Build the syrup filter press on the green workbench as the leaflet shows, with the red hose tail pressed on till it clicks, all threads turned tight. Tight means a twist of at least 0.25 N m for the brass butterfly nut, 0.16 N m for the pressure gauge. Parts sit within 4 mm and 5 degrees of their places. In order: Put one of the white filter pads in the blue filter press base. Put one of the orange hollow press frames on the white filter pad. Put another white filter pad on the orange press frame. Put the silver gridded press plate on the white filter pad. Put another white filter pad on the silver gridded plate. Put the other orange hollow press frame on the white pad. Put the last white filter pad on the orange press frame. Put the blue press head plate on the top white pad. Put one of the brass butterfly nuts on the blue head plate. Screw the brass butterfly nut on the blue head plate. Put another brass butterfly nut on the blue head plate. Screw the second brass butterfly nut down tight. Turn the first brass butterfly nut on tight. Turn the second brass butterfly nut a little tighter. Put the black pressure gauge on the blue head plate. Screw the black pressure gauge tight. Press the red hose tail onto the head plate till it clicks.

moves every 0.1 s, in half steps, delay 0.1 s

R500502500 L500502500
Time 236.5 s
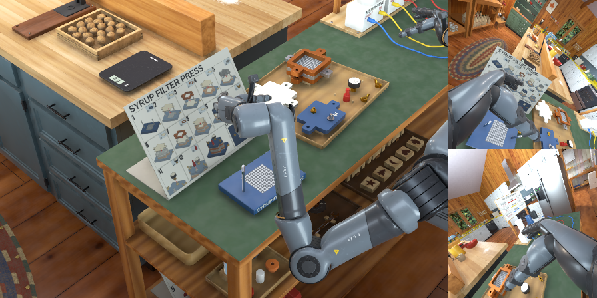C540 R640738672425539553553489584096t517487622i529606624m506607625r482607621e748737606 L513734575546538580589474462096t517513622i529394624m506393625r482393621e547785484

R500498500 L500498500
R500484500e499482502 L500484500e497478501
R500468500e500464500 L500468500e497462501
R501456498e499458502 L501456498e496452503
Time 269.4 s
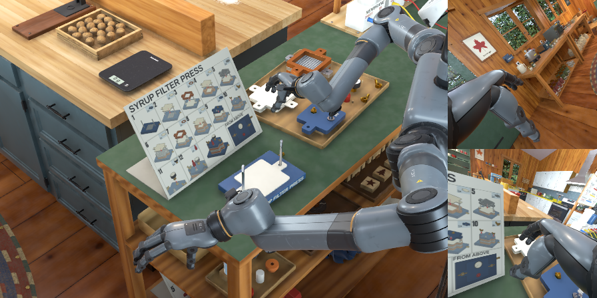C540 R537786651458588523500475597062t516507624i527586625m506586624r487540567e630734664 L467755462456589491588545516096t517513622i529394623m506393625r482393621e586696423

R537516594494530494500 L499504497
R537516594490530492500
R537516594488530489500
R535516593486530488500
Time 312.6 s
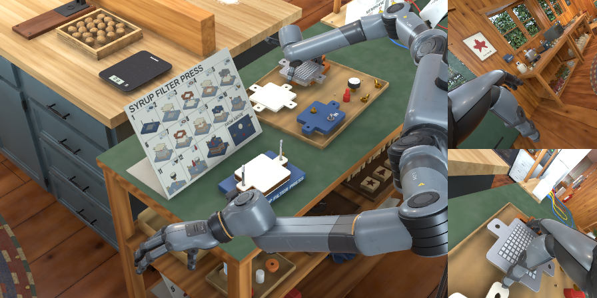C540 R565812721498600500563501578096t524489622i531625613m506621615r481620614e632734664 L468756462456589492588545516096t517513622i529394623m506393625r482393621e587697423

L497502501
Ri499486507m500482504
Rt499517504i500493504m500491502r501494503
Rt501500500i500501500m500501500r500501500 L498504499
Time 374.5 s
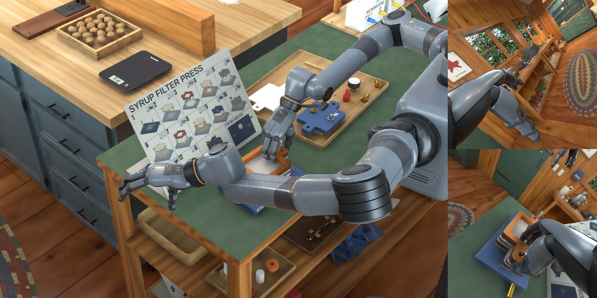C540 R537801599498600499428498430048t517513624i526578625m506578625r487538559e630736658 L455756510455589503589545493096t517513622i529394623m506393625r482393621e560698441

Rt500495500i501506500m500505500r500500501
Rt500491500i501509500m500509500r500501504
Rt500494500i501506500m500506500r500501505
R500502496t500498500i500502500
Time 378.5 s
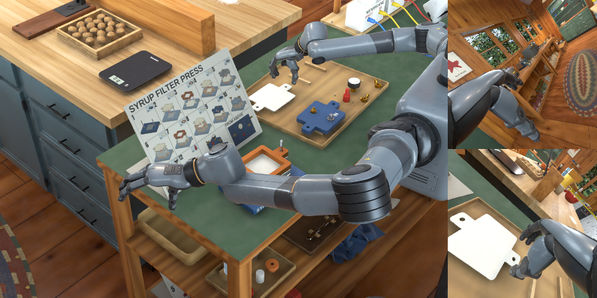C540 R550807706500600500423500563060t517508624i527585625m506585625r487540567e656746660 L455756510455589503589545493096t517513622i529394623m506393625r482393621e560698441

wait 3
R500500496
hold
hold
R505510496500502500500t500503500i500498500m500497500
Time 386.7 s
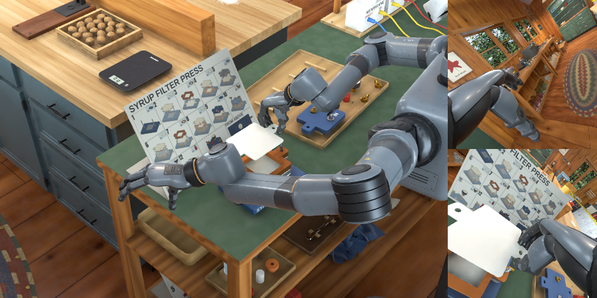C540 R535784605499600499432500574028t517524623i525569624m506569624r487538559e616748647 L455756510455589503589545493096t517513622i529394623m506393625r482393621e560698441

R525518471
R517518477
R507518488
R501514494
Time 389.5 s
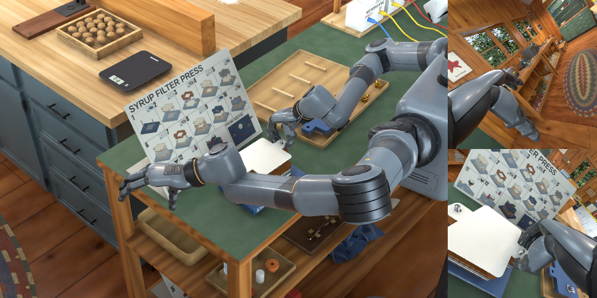C540 R539795601498600499433500574028t517524623i525569624m506569624r487538559e618754646 L455756510455589503589545493096t517513622i529394623m506393625r482393621e560698441

R500522496
R500516496
hold
hold
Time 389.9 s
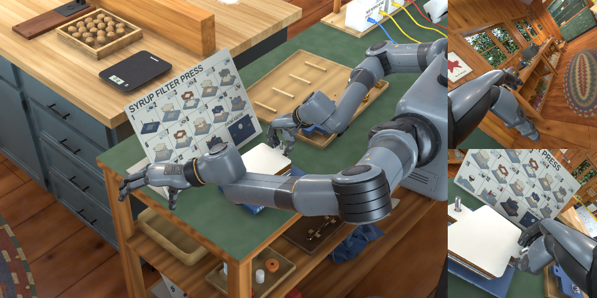C540 R539798601498600499433500574028t517524623i525569624m506569624r487538559e619755645 L455756510455589503589545493096t517513622i529394623m506393625r482393621e560698441

hold
R499502497
Lr501508501
Lr503537497
Lr505563472
Lr504556453
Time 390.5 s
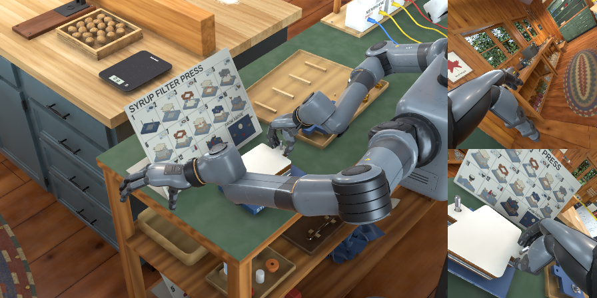C540 R539798601498600499433500574028t517524623i525569624m506569624r487538559e619755645 L455756510455589503589545493096t517513622i529394623m506393625r484416621e560698441

Lr502530451
hold
Lr500500489
Lr500499496
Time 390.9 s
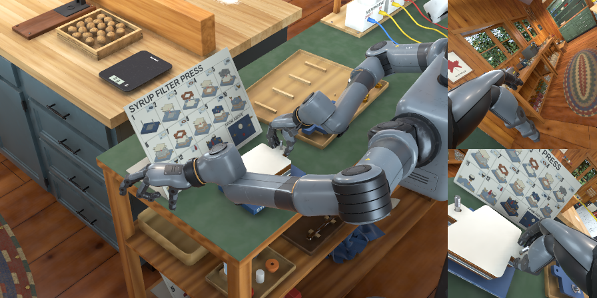C540 R539798601498600499433500574028t517524623i525569624m506569624r487538559e619755645 L455756510455589503589545493096t517513622i529394623m506393625r487460569e560698441

Rt501513497i499493498m500494498 L504504505t500495501i499505501m500506500
Rt499500500i500499500m500499500 L512504520499502497500t500489502i499511501m500511500r500500499
R500498496t500499500i500501500m500501500 L523506540498506495500t500487502i499511501m500512500
R499488497t500499500i500502500m500502500 L534508562499508493500t500488501i499512500m500512500
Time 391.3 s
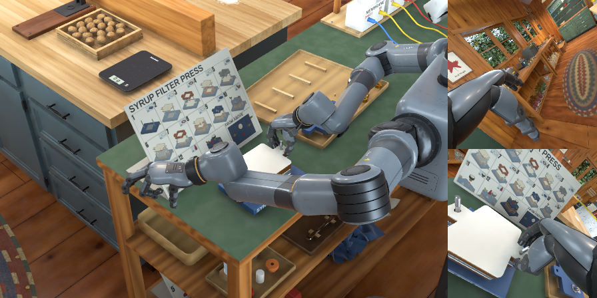C540 R539798601498600499433500574030t516522624i526569625m506569625r487538559e619755645 L457756514457590503590543491089t517507623i528402625m506401625r487460567e558698441

R499476497t500499500i500503500m500503500 L541510578498510492500i499512500m500512500
R500468496t500498500i500503500m500503500e516478520 L546512585498510492500i499511500m500512500
R499456497t500492500i501508500m500508500r500501503e515474522 L548512586498510492500t500497498i499510500m500511500
R498446499t501493500r500501504e517474523 L550512587499512490500t500492499i500505500m500505500
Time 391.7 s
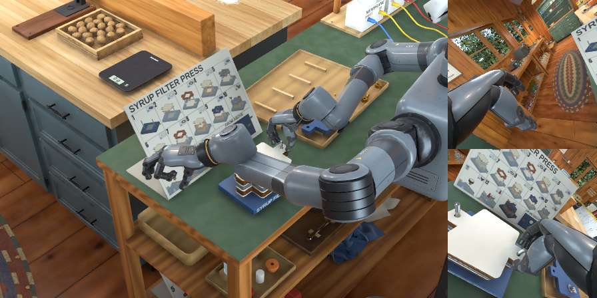C540 R539792601498600499433499574036t516520624i526572625m506573625r487538559e617752646 L467758532463593505591538484065t517497624i527416625m506415625r487460567e550700445

R504450505502500505500r500501505e530478528 L551516585499512490500t500489500i500504500m500504500
R510458519504498514500r500502504 L551516585498510492500t500495500i500503499m500503499r500500499
R516470534504496518500r500502503 L554518585498510492500t501483499i499510499m500511498r500500497
R519486545504496521500r500501502 L555520586498510492500t500498500i500499500m500501500r500500499
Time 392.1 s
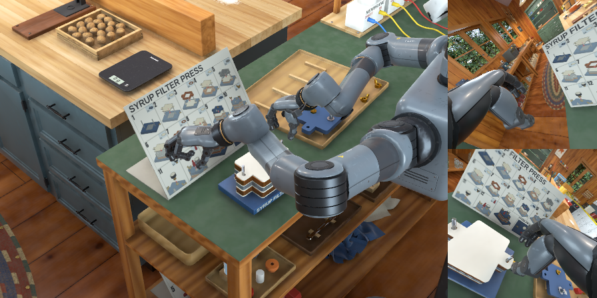C540 R540781605491600500432494573048t517514624i526579625m506579625r487539565e622748651 L478761552470595505592531476050t517488624i526422624m506421624r487460567e539704454

R521500548505496524500 L556520584499510493500t500489499i500503500m500504500e424526593
R524508552507496524500 L557522579500510491500t499505500i500495500m500495501r500500502
R526510556510496524500 L559524576500510491500
R531514560511496522500e626472529 L561526575500510491500
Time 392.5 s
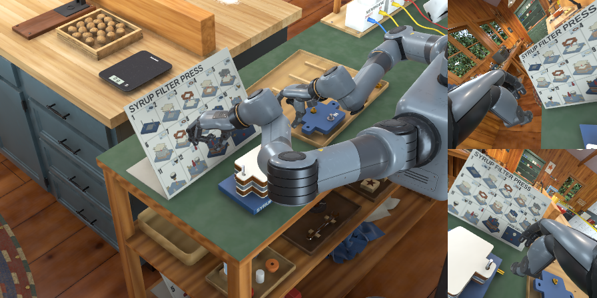C540 R545781620471596505433476570049t517514624i526579625m506579625r487540566e641748658 L493766574477597507592524467044t517483623i526422624m506423624r487460567e528709467

R532516561510496519500e624466521 L562528573499510493500
R534518562510496515500e619462513 L564528574499510493500
R537520562510496510500e609456506 L565530573500510491500
R539520561508498507500e598448500 L566530571500510491500
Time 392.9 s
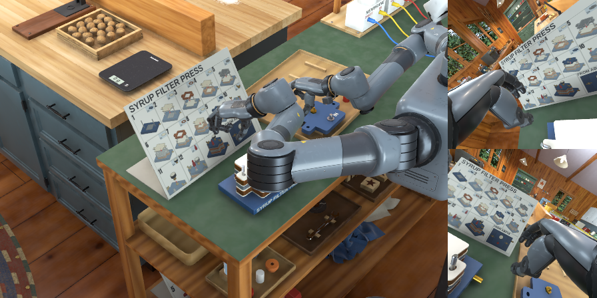C540 R551783633460591511434464566049t517514624i526579625m506579625r487540566e662742661 L505771590483598507590518461048t517485623i526421624m506421624r487460567e520714484

R541520557506498501500e587444496 L568532567499510493500
R542522556504498497500e577440493 L569532566502510492500
R543522554501498494500e568436489 L570534564502510492500
R545522555500498491500 L571536562502510492500
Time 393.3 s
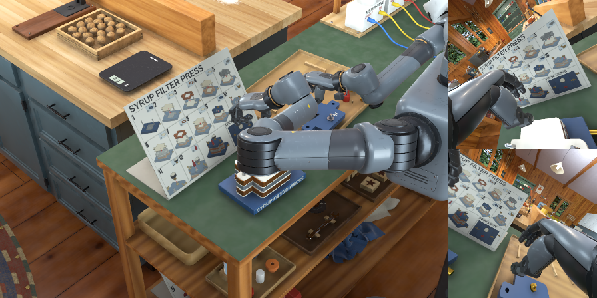C540 R561788647460591514433461563049t517514624i526579625m506579625r487540566e677732659 L521778606490599508588513454048t517485623i526421624m506421624r487460567e517720502

R546524553498498487500 L572536560502510492500e512530614
R549524552494500485500 L572538560502510492500e519524614
R551526549489498483500 L573538561502512492500
R550526546486498481500 L574540557502512492500
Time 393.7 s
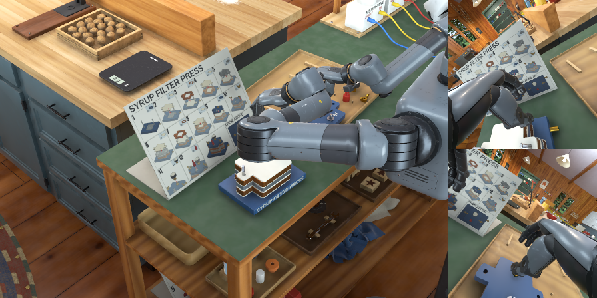C540 R572793659469595510429470563049t517514624i526579625m506579625r487540566e686720656 L537786621497600509585508448048t517485623i526421624m506421624r487460567e519726520

R549522543485498482500 L573540554502510492500
R547522540485498482500 L573542554502510492500e546532599
R542522535485498482500 L571540553502512492500e547528588
R536520529485498485500 L568538551502512492500e552528584
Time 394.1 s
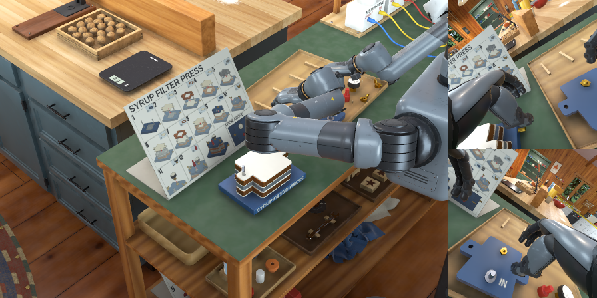C540 R582798669483598498424488564049t517514624i526579625m506579625r487540566e690711653 L553795635504599510581503441048t517485623i526421624m506421624r487460567e526733535

R531518522488498489500 L556532540504508493500e548526570
R523514513491498491500 L538522526503506495500
R513508505495500493500 L519514511
R505504498 L506506501
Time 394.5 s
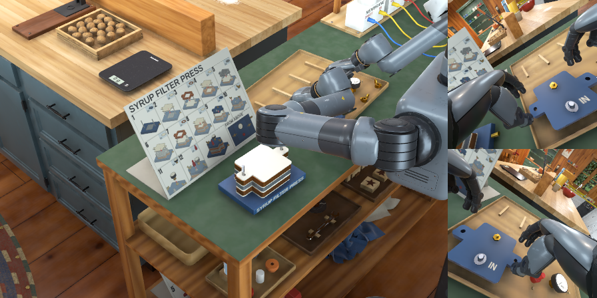C540 R588801674490599489423499564049t517514624i526579625m506579625r487540566e691709652 L564801644509599510577500436048t517485623i526421624m506421624r487460567e531737542

hold
hold
hold
R503502495
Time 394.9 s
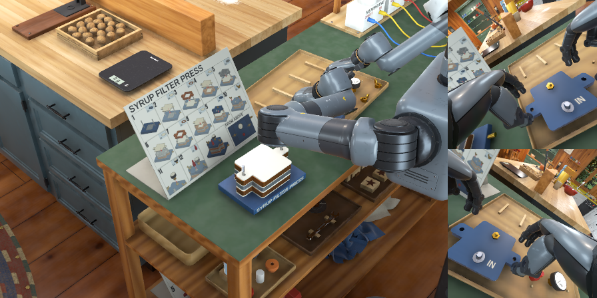C540 R589801675491599489423500564049t517514624i526579625m506579625r487540566e691709652 L565801644509599510577500436048t517485623i526421624m506421624r487460567e531737542

L499500493
hold
hold
L500500496
hold
